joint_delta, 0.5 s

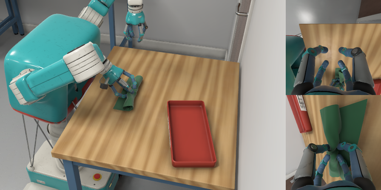R joints 132 41 -90 140 -108 85 173, 376 -58 24, 71 5 -71, -55 67 -50, 28, tips 0 -20 122, 21 0 123, 0 21 123, -20 0 122. L joints 150 79 -103 128 -46 84 119, 310 211 109, 1 0 -100, 66 75 1, 41, tips 0 27 123, 27 0 123, 0 -27 123, -27 0 123. Torso joints 240. Camera 730 -1033 856, -23 74 -64, 95 30 1

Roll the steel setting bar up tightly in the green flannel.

R430562572290828449168526t500486501i512500500m500513500r487500501 L500500500500500500500499t500500500i500500500m500500500r499500500
